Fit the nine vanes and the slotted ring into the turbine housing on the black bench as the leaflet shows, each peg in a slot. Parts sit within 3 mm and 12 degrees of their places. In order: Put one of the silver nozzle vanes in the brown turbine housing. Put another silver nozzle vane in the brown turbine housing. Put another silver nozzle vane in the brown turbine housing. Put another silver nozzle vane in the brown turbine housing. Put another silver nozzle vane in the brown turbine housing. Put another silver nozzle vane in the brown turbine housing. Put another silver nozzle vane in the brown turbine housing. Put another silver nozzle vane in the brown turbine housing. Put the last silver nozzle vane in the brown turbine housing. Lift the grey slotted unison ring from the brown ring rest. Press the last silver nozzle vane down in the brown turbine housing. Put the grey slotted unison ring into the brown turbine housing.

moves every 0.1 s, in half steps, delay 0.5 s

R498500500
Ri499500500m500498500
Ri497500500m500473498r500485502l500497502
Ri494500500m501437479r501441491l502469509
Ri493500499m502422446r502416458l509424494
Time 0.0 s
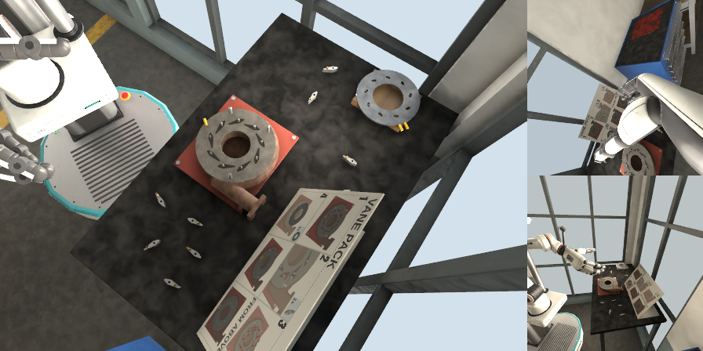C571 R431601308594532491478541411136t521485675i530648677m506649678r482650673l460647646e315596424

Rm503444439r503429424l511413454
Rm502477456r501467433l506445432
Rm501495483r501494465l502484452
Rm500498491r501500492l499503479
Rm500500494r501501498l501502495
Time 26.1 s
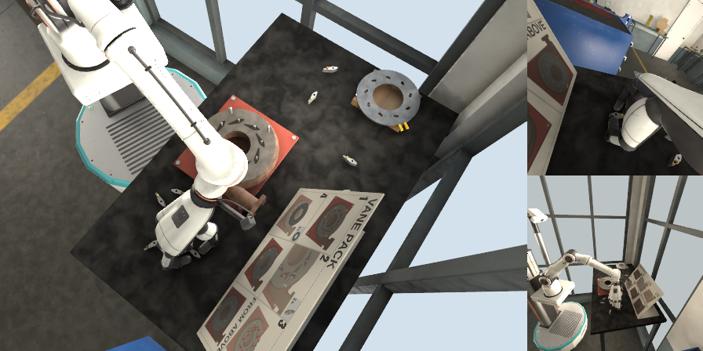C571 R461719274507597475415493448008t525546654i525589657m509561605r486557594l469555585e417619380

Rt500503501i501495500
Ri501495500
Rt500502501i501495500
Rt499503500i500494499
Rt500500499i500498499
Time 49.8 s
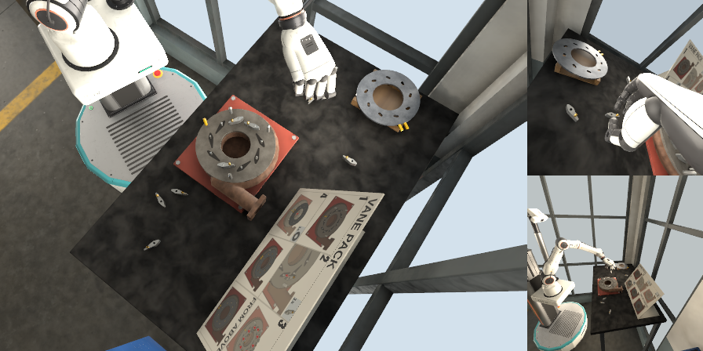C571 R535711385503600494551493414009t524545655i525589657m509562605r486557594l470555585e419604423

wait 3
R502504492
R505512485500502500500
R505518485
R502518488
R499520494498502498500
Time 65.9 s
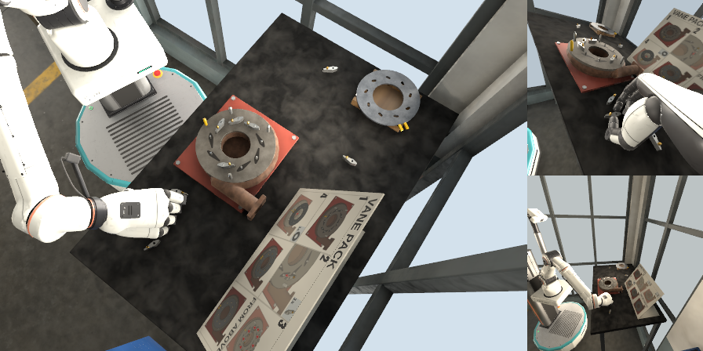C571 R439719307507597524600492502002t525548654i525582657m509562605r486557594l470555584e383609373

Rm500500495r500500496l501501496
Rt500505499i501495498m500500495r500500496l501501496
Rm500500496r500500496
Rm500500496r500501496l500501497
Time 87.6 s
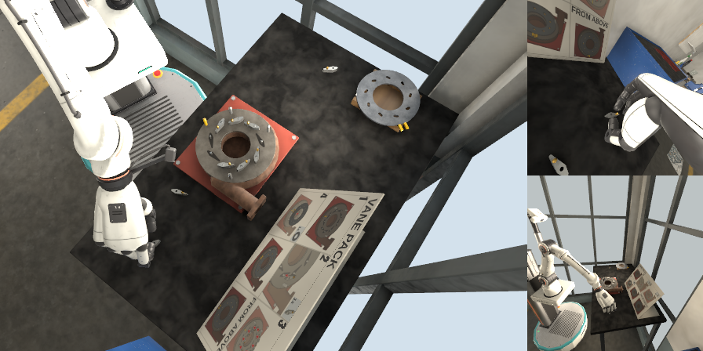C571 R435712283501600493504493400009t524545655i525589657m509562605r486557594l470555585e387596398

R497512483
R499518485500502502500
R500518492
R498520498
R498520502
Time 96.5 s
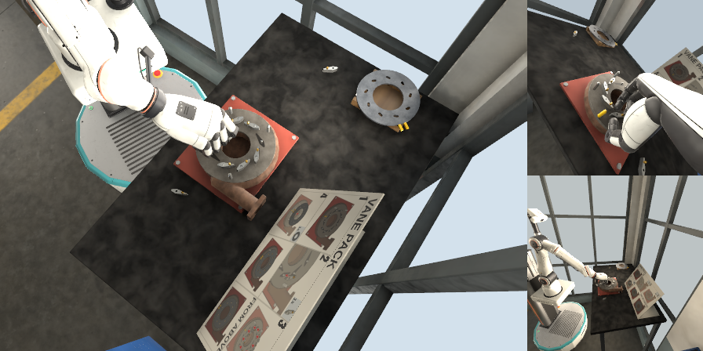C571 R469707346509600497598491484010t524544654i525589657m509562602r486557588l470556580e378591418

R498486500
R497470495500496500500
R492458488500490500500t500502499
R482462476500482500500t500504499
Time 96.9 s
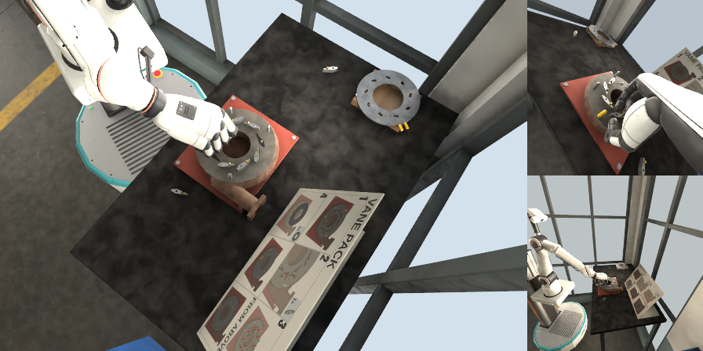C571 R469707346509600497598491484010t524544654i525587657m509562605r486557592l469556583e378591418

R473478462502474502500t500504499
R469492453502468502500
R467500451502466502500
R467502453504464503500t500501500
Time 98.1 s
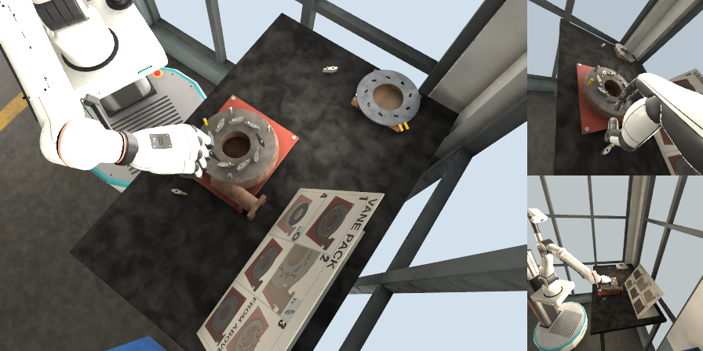C571 R455699325508600501593493536009t524545655i525589657m509562605r486557594l470556584e385597395

R482540476502482502500
R489536486502490502500
R495522495500496502500
R498510500
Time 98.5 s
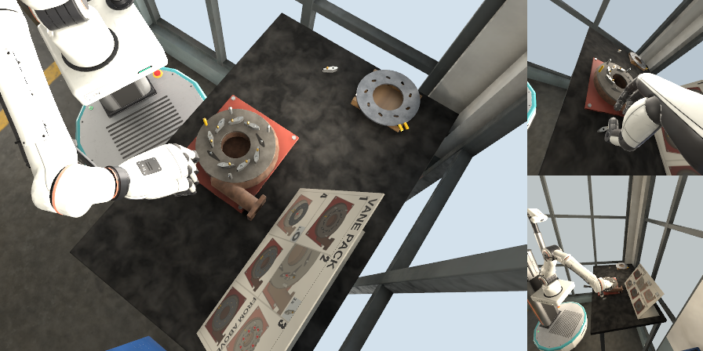C571 R449704315507600504581492559009t524545655i525589657m509562605r486557594l470556584e388606380

hold
hold
R498498502
hold
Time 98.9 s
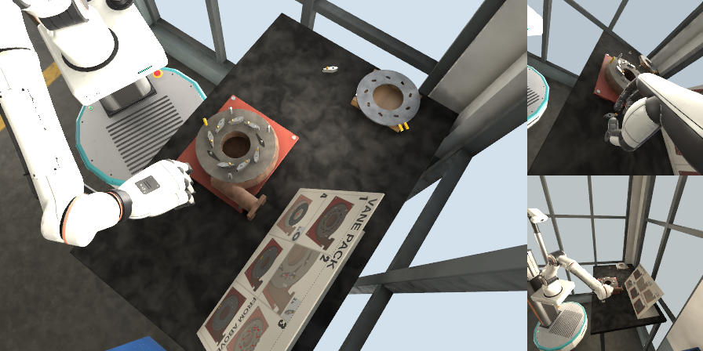C571 R446711311506600505575492566009t524545655i525589657m509562605r486557594l470556584e390612372

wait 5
R500498502
hold
R502498502
hold
hold
hold
R504506509500498498500
R511512514
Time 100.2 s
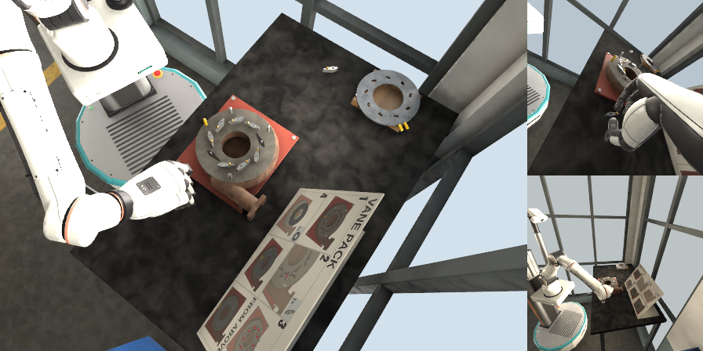C571 R446711311506600505575493566009t524545655i525589657m509562605r486557594l470556584e390612373

R511516514500498500500
R506518509
R501520504
R500522502
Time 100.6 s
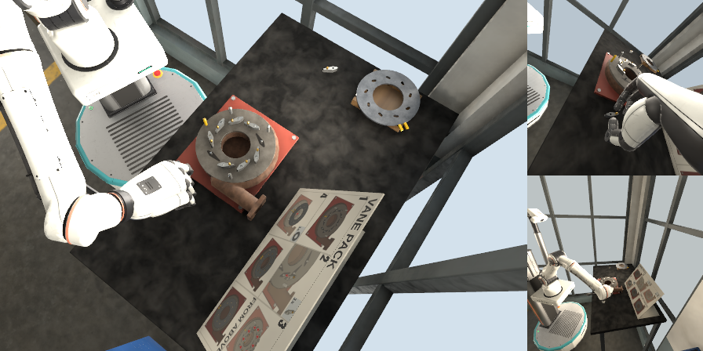C571 R447712312506600505575492566009t524545655i525589657m509562605r486557594l470556584e390612373

R500516502
R500508502
R498504502
hold
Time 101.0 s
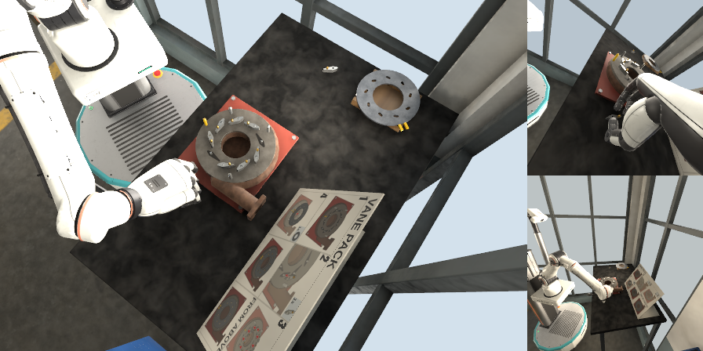C571 R449717314506600505574492567009t524545655i525589657m509562605r486557594l470556584e391612372

R500504502t500499501
hold
Rt500501501i500497500
Rt500503501i501495500
hold
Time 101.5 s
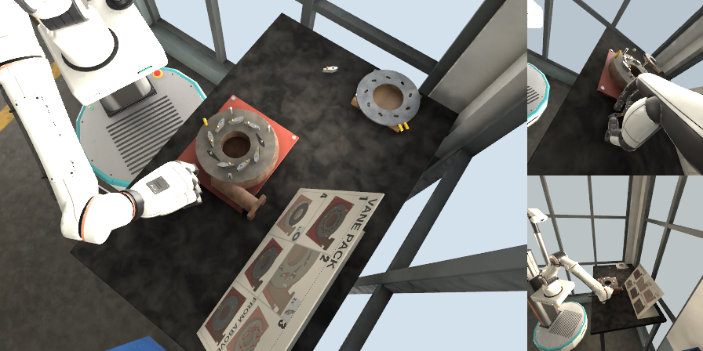C571 R449719313506600505574492567009t525546654i525588657m509562605r486557594l470556584e392613371

Rt500503501i501495500
Rt500502501i500495500
Rt500502501i500495500
Rt500503500i500499500
Rt500500499i500499499
Rt500502499i500497498m500500497r500500497l500500497
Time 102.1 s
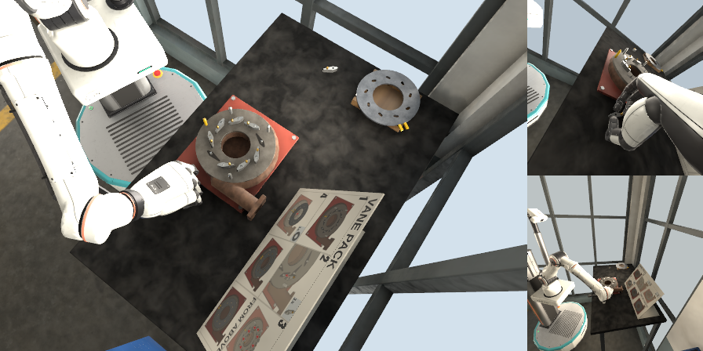C571 R449719313506600505574492567003t525548654i526583657m509562605r486557594l470556584e392613371

Rt500503498i501495497m500500495r500500496l501500496
Ri501495498r500500496l501501496
Rt500505499m500500495r500500496l501501496
Rm500500496r500500496
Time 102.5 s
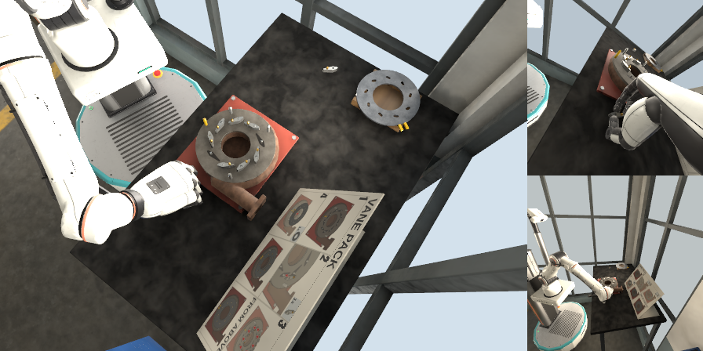C571 R449719313506600505574492567000t525550654i526581656m509562605r486557594l470556584e392613371

Rm500500496r500501496l500501497
Ri500495498m500500496r500501496l500501497
R497500504m500500496r500501496l500501497
R498492502i501495498m500500496r500501496l500501497
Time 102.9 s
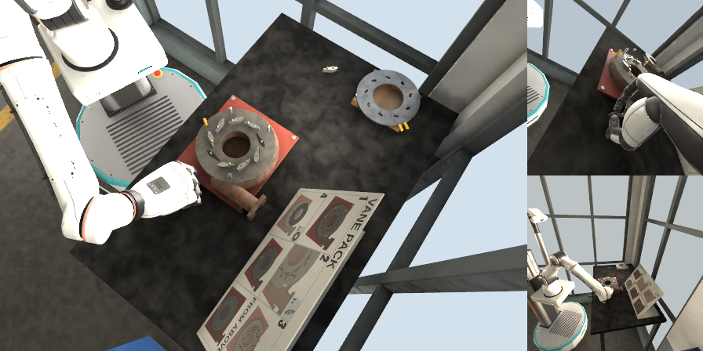C571 R449719314506600505574492567000t525550653i526579655m509562600r486557589l470556580e392613371

R500480502m500500496r500501496l500501497
R502458502
R503440507500502500500t501505499i501494498m500502498r499502498
R515430517500506500500
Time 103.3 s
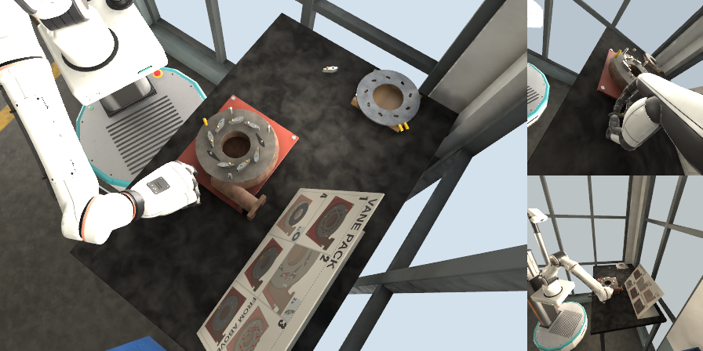C571 R449719314506600505574492567000t524551653i526579656m509562594r486558584l470558576e392613371

R531428531500512500500
R548440546502518500500
R556458556502520498500
R558478558502522498500
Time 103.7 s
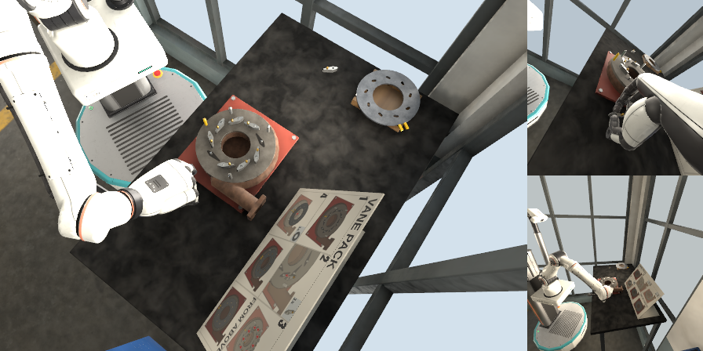C571 R449711314506600505574492566000t525551654i526579656m509563590r486559580l469559573e391610374

R554488556500522498500
R546494546501518496500
R534498535501512496500
R518502520500508498500
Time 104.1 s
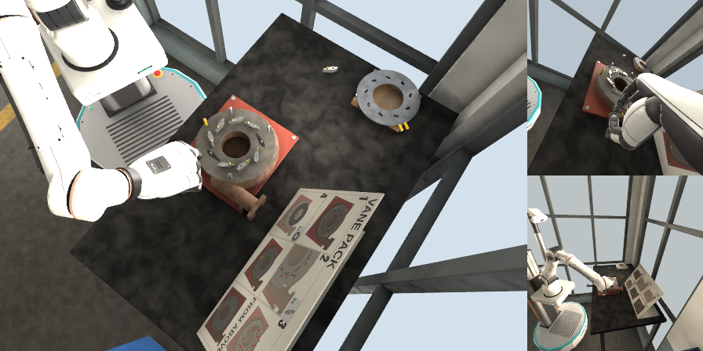C571 R457699322506600505581492558000t525551654i526579657m509564589r486560580l469559573e390603385

R508504512
R501502504
Rt500503498i501496498m500500499r500501499
R498498502500500498500t499502499i500498499m500499501r500501501l501500501
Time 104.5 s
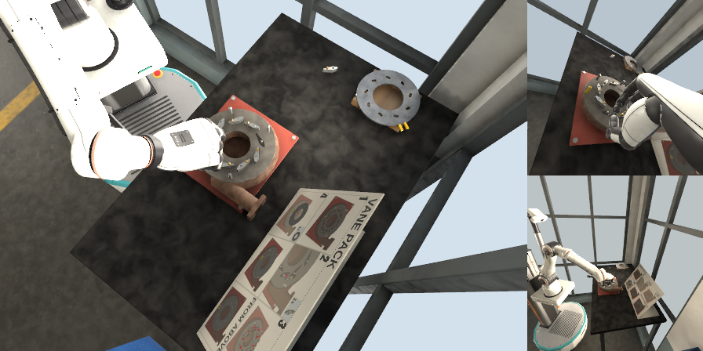C571 R468697333507600505588491546000t525551654i526579657m509564590r486560580l469559573e390599394

R498498502t500502499m500499503r500500502l501499502
Rm500499504r500499503l501499503
Rm500499504r500499503
hold
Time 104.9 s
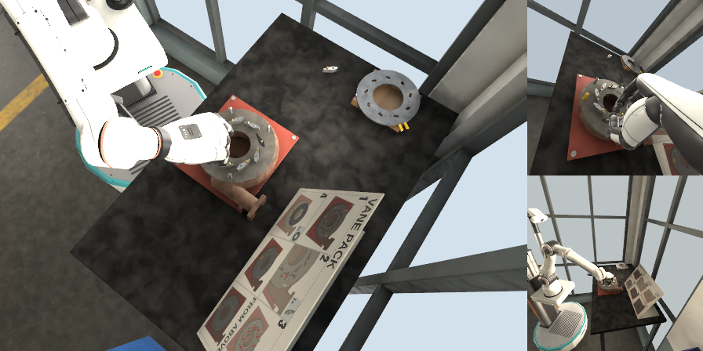C571 R471698335508600505589491544000t525551654i526579657m509564590r486560580l469559573e390598395

hold
hold
hold
R498504502498496500500
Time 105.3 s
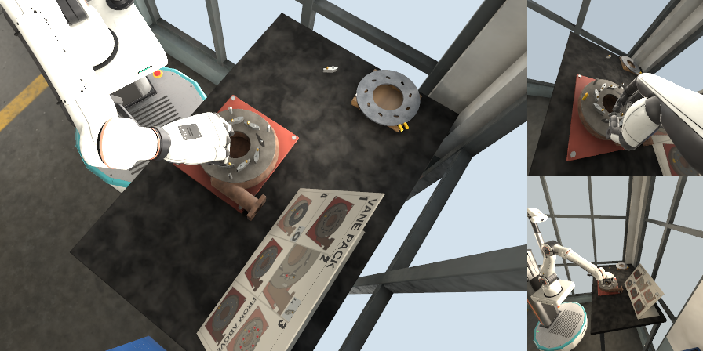C571 R471698335509599505589490544000t525550654i526580657m509563592r486560582l469558575e390598395

R498512502496492497500
R498518502498492498500
R498518502500494498500i501497498l501499501
R498516500
R498514502
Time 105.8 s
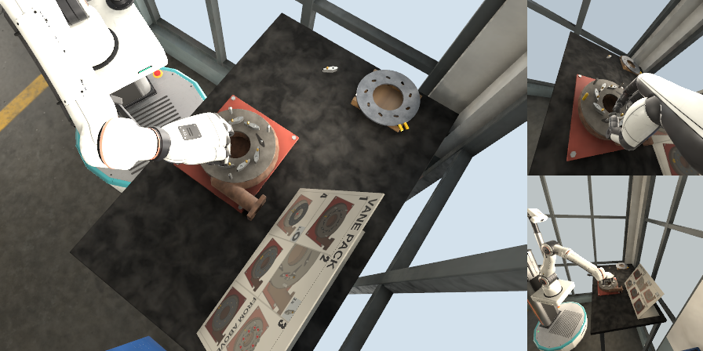C571 R471698335509600505589490545000t525550654i526580657m509562594r486559584l469558576e390598395

R498512502i500497499
R498510502498500500500
R498510502
R500508502
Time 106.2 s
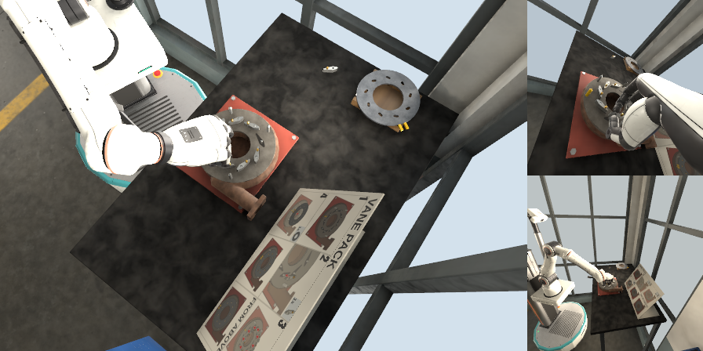C571 R471702335510599505586489549000t525550654i526579657m509562594r486559584l470557576e391600392

R498504502
R498502502
hold
hold
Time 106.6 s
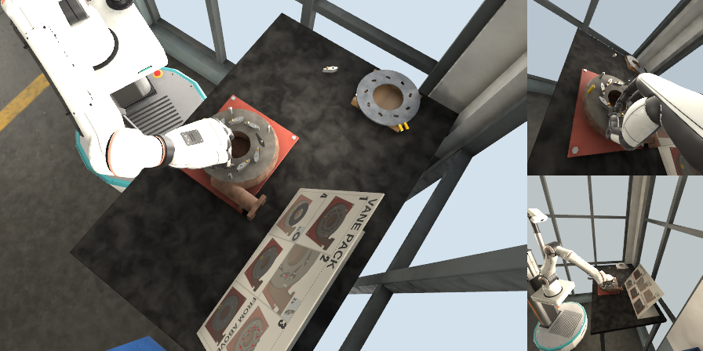C571 R471706335510599504586489549000t525550654i526580657m509562594r486559584l470557577e392600391

Rt500502500i501498499
Rt500501500i500499500
Rt500499500i500501500
Rt500498500
